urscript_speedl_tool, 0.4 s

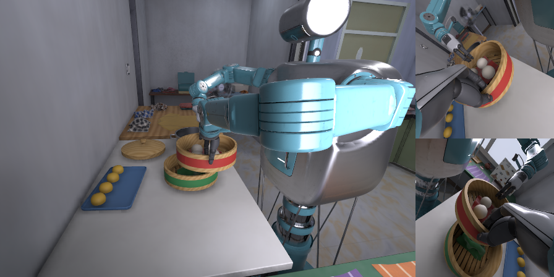R -12 317 857, 0 100 0, 13 0 -99, 1, tips 15 39 124, 21 55 125, 4 56 125. L 20 317 627, 0 100 0, 12 0 -99, 1, tips 15 -40 124, 21 -56 125, 4 -56 125. Base. Camera 1274, 1 36 93, 100 -3 0

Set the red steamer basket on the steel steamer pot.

speedl(in_tool([-0.011, -0.068, 0.001, -0.01, -0.01, -0.13]), a=5) # right
rq_move(255) # right
set_thumb([0.000, 0.000, 0.000]) # right
set_index([0.000, 0.000, 0.000]) # right
set_middle([0.000, 0.000, 0.000]) # right
speedl(in_tool([0.019, -0.067, 0.000, 0.01, 0.00, -0.12]), a=5) # left
rq_move(255) # left
set_thumb([0.000, 0.000, 0.000]) # left
set_index([0.000, 0.000, 0.000]) # left
set_middle([0.000, 0.000, 0.000]) # left
set_base([0.000, 0.000, 0.000])
